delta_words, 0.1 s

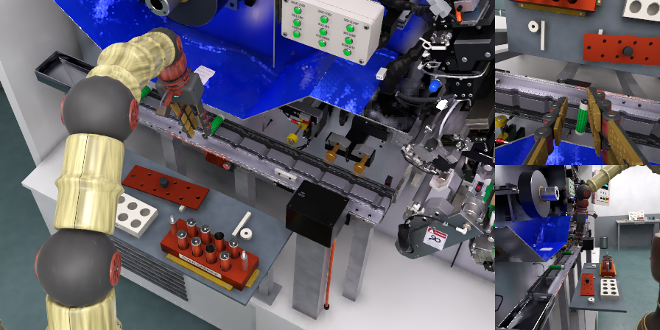R -142 1188 1084, 20 98 9, -93 16 34, 28. Base. Camera 1428, -2 78 63, 100 2 0

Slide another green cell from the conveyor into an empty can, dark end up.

R right 4 down 14 away 25 tipaway 10 cw 7 tipleft 3 B500500500
